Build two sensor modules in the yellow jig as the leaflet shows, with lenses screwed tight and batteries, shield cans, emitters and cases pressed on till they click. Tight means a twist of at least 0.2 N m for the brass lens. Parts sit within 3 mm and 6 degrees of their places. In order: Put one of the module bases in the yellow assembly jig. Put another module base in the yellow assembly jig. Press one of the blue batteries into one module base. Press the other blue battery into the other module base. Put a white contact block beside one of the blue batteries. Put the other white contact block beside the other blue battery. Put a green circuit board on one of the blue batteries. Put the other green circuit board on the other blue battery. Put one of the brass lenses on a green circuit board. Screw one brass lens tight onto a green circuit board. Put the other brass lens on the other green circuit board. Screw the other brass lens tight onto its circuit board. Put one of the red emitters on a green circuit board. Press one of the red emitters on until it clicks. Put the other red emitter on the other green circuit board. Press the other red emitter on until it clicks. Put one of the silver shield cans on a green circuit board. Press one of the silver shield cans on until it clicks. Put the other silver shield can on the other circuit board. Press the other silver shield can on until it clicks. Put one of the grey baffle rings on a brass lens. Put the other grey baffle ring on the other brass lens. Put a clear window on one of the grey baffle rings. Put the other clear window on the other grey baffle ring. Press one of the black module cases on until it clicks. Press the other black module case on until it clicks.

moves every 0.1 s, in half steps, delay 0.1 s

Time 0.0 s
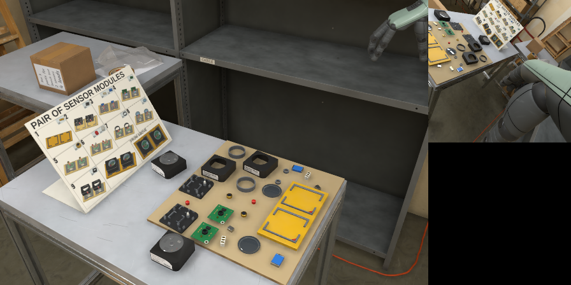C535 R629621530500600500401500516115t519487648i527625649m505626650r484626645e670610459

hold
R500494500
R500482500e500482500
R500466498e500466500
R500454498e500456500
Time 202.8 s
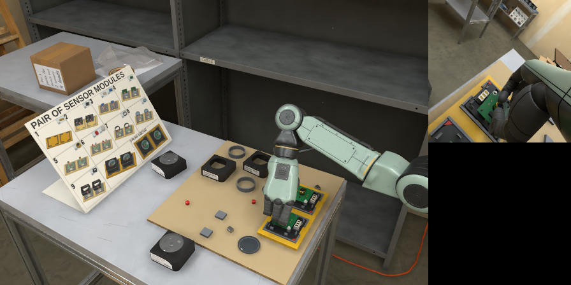C535 R537693441500600500468500405003t522540629i525571631m508553589r486549580e606643414

R500500500500504500500t500501498i500497498m500500499r500500499
R500500500500516500500t501506496i501494496m500500496r500500496
R500500500500532500500t501510495i501492495
R500502502500554500500t501508496i501492496m500500496r500500496
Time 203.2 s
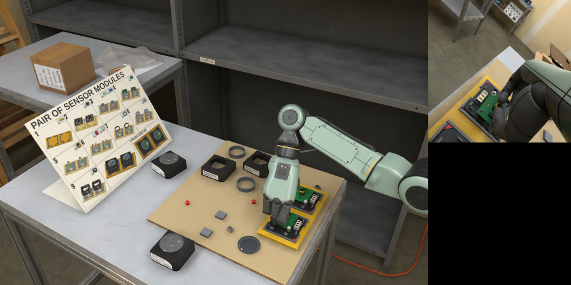C535 R537693441500600500455500411002t522540628i524569630m508553586r486549576e609644412

R500502502500572500500t502510496i502491496m500500496r500500497
R502500501500578502500m500500496r500500497
R502502501500578502500m500500496r500501497
R502502501500580500500m500500496r500501497
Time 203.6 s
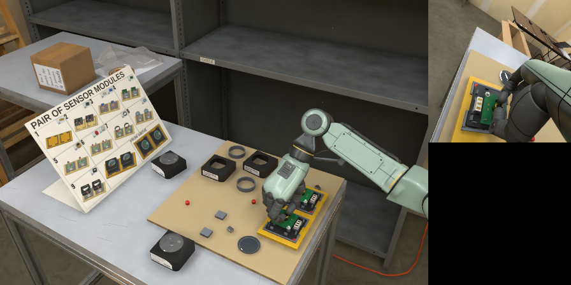C535 R537693441500600500414500449002t522540628i525569630m508553581r486549572e621649402

R502502500500578500500
R502502500502574501500m500500497r500501497
R504502499502572501500
R504502499502566500500m500501498r500501497
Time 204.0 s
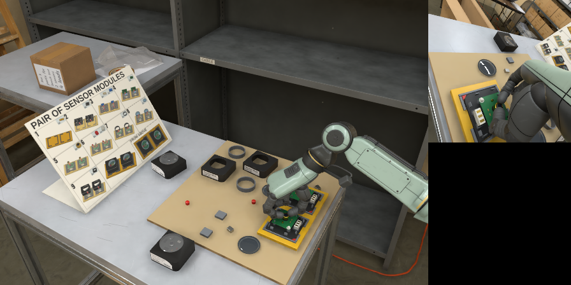C535 R538693442500600500400500505002t522540628i525569630m508553577r486551569e632651390

R502502500502562500500
R502502500502558501500
R502502500500556502500
R501504498500556500500
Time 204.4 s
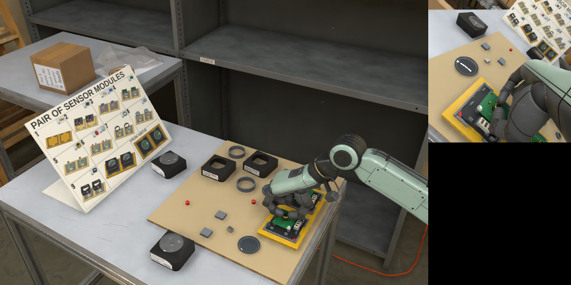C535 R538693442500600500410500543002t522540628i525569630m508554576r486551567e637652386

R501504498502556500500
R501504498501556498500
R501504498500556498500
R501504498500558500500
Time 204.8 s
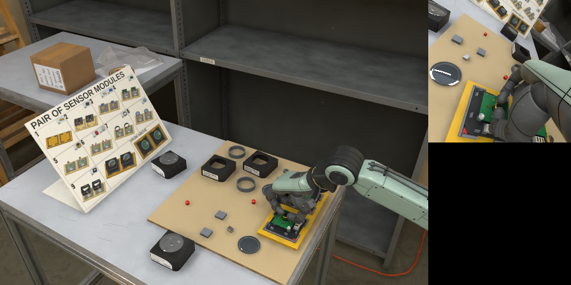C535 R539693442500600500441500581002t522540628i525569630m508554576r486551567e638652385

R501504498501560498500
R501504498500564498500
R501504498500572498500
R501504498500576498500
